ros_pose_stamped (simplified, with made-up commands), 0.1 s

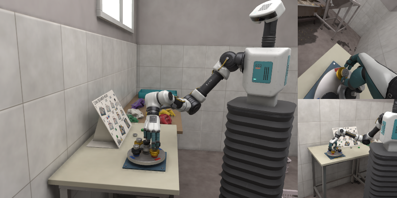R 503 -357 955, 0 -1 -100, 82 57 -1, 32, tips 15 23 125, 24 71 125, 6 71 125, -10 40 64, -22 39 58. Base. Camera 1339 199 1379, -80 -57 -20, -58 81 2
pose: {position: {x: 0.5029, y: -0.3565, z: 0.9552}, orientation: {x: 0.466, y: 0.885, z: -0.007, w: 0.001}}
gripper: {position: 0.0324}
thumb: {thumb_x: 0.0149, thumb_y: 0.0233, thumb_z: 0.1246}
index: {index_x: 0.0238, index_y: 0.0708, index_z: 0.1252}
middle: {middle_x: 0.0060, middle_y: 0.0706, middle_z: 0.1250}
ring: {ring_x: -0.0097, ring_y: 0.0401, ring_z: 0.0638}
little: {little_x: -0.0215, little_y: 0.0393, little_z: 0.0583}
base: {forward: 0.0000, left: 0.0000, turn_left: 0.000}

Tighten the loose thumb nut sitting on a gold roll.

pose: {position: {x: 0.5041, y: -0.3567, z: 0.9535}, orientation: {x: 0.247, y: 0.969, z: -0.001, w: -0.002}}
gripper: {position: 0.0231}
thumb: {thumb_x: 0.0149, thumb_y: 0.0293, thumb_z: 0.1246}
index: {index_x: 0.0238, index_y: 0.0675, index_z: 0.1252}
middle: {middle_x: 0.0060, middle_y: 0.0674, middle_z: 0.1250}
ring: {ring_x: -0.0097, ring_y: 0.0401, ring_z: 0.0658}
little: {little_x: -0.0215, little_y: 0.0394, little_z: 0.0600}
